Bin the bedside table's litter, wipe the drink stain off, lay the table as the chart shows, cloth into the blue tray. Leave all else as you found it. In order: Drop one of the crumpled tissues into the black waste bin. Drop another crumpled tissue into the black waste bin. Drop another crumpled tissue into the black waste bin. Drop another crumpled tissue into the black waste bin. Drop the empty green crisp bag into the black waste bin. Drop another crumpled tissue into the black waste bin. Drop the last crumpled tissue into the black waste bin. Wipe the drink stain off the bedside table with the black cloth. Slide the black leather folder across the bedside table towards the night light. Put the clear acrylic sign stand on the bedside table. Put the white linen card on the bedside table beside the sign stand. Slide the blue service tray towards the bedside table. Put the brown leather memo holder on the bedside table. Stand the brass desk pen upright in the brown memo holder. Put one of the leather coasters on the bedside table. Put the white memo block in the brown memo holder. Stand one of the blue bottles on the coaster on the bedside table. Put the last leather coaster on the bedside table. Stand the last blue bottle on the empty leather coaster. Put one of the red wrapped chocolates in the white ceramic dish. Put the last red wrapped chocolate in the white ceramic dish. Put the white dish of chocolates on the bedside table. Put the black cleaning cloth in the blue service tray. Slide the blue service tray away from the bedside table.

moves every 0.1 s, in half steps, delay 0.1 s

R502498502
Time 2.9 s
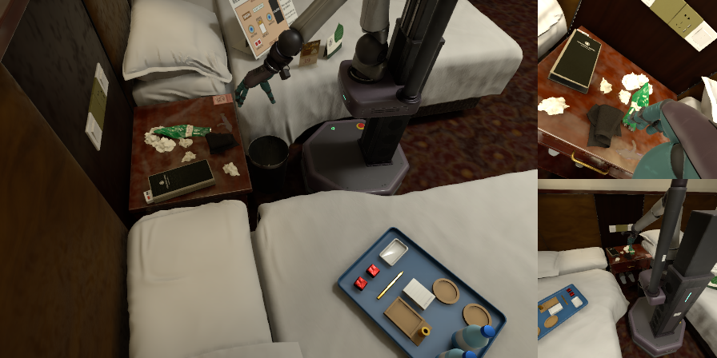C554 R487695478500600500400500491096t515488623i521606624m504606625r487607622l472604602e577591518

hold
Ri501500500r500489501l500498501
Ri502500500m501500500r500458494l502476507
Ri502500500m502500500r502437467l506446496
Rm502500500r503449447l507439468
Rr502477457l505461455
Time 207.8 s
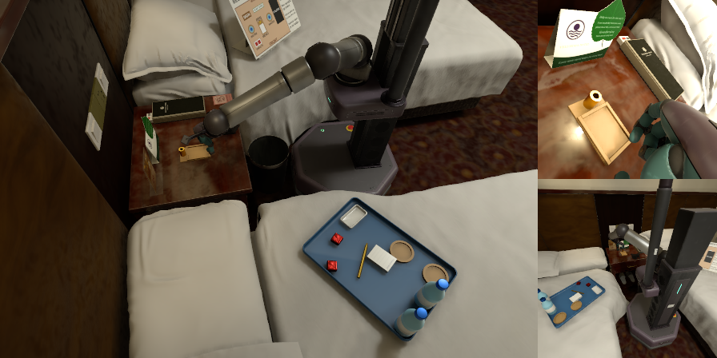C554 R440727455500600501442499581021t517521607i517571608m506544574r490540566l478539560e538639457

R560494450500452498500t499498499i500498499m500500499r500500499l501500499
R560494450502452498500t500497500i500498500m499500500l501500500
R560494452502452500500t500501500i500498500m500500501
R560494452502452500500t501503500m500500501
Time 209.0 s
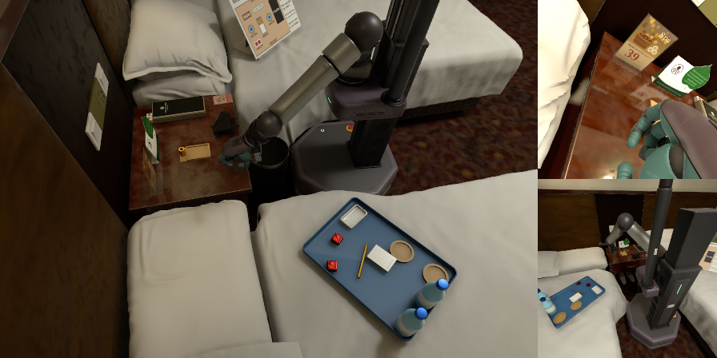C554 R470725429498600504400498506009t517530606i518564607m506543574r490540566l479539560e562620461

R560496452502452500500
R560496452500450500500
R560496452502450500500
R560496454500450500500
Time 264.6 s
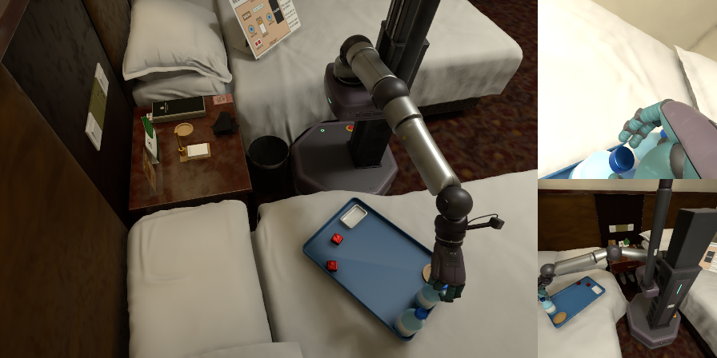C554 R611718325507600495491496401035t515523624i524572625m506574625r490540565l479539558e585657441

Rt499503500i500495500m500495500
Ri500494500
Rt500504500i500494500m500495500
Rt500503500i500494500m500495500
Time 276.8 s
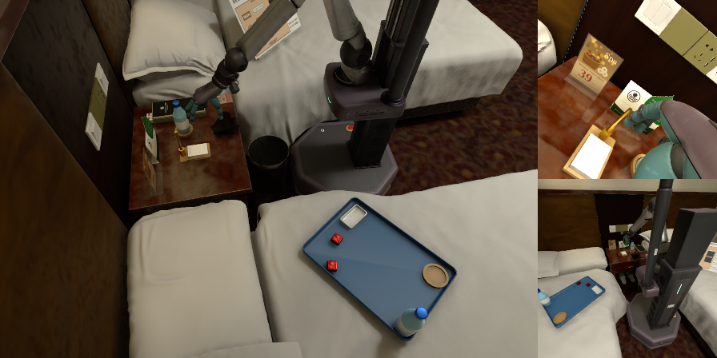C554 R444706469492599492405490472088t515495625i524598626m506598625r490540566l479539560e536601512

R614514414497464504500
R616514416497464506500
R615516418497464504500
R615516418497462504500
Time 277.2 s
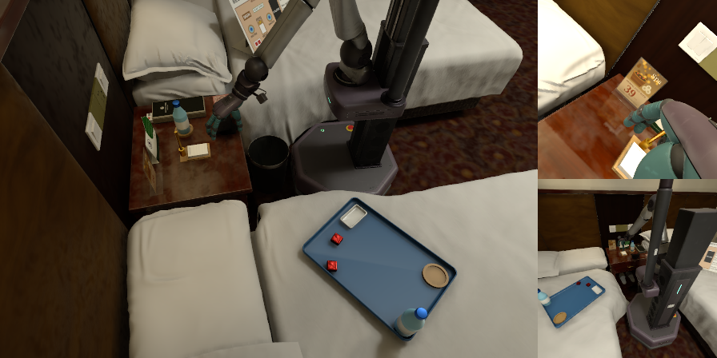C554 R463709454491599489413487453088t515495625i524598626m506598625r490540566l479539560e543598509

R615516418497462504500
R615514418497462504500
R617514419497462504500
R617514421497460504500
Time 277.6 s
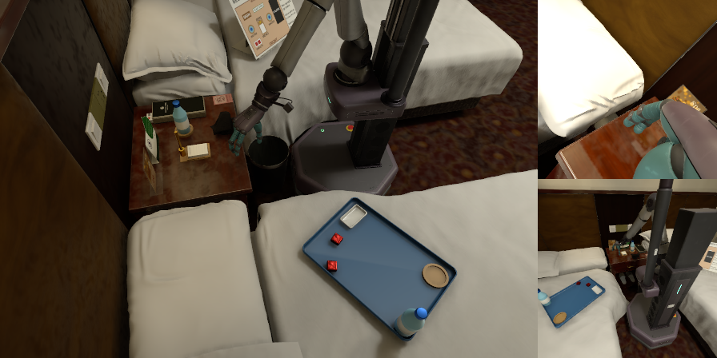C554 R482712440491599486425484436088t515495625i524598626m506598625r490540566l479539560e548597505

R619514421495460503500
R619514423495460503500e519504467
R619514423495460503500
R619514423495460503500
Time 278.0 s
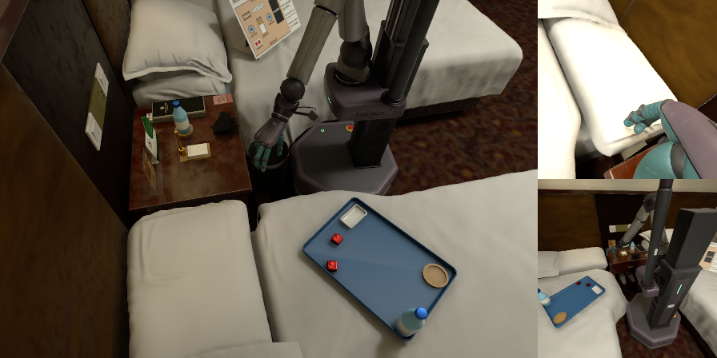C554 R501714427493598482442481421088t515495625i524598626m506598625r490540566l479539560e551597500

R619514423495458503500
R621514423493458503500
R620514425493460503500
R618514425494460501500
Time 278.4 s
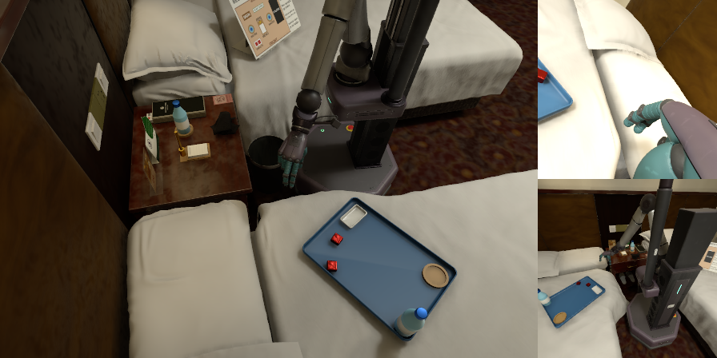C554 R521717414495598479463478410088t515495625i524598626m506598625r490540566l479539560e553599494

R618514425496462501500
R617514423496462501500
R619514423494462501500
R619514423494462501500
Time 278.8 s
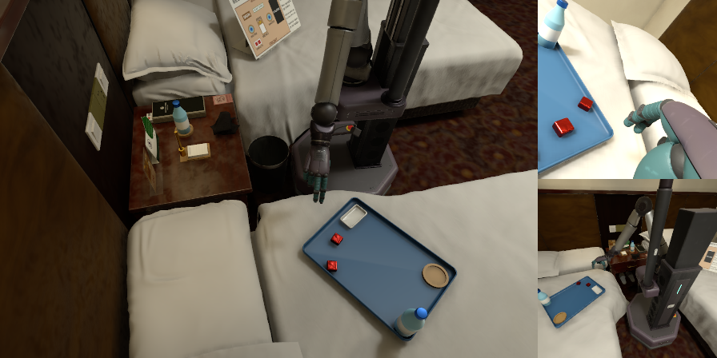C554 R541719401500597475484476404088t515495625i524598626m506598625r490540566l479539560e554602487

R617514423494464501500
R617514421494464501500
R617514421494466501500e507540440
R615514420494466501500e507544440
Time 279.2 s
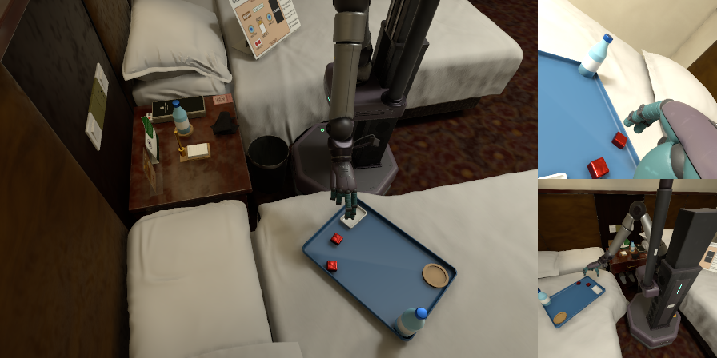C554 R560722387505596473505473404088t515495625i524598626m506598625r490540566l479539560e554607478

R615514420494468501500
R615514420494468499500
R615514420494468499500
R615514420494468499500
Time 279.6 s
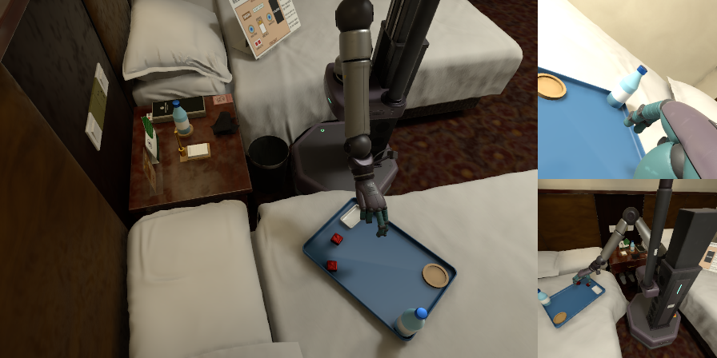C554 R580724374509595471523470407088t515495625i524598626m506598625r490540566l479539560e555615468

R613514420494470499500
R615514418494470499500
R615514418494470499500
R615514418492470498500
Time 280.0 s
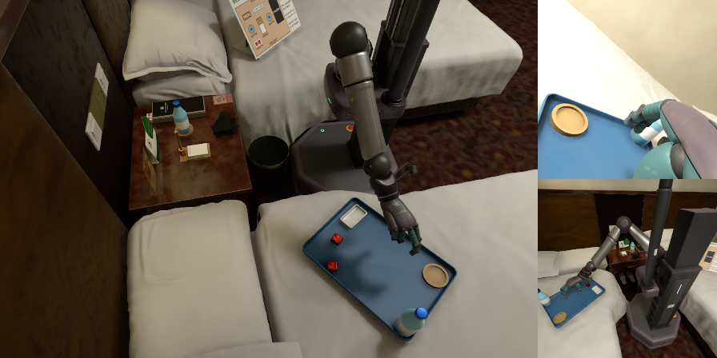C554 R597727362514595471537468413088t515495625i524598626m506598625r490540566l479539560e552628458

R612510418493472497500
R606510416493474497500
R599512419493474497500
R579526438494478499500
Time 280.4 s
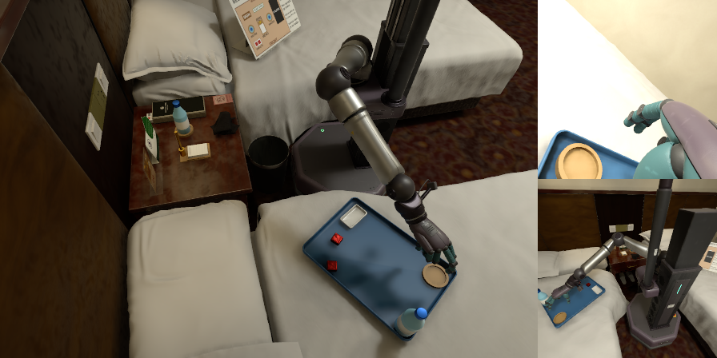C554 R619729346521593471553465423088t515495625i524598626m506598625r490540566l479539560e544657447

R552542461496484499500
R528542483
hold
hold
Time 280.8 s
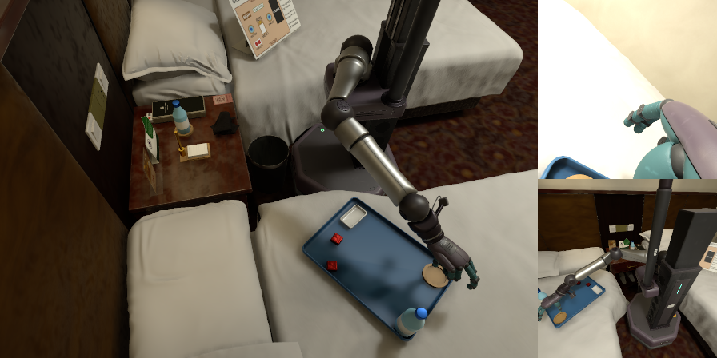C554 R629735338524593472560463429088t515495625i524598626m506598625r490540566l479539560e551679442

hold
R502502502
R504518501
R504536501
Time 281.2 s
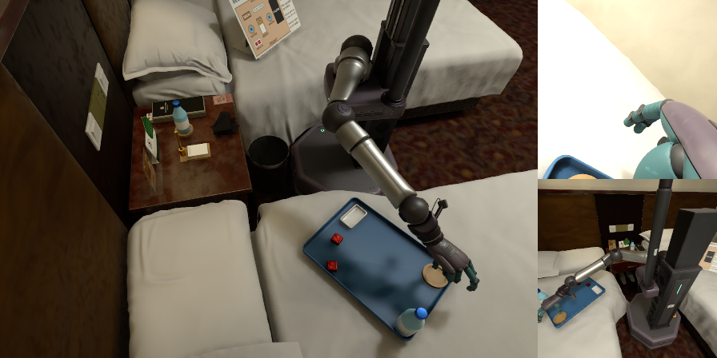C554 R630736337524593471560462430088t515495625i524598626m506598625r490540566l479539560e552680442

R504546503
R497544507
R482528521
R469514533
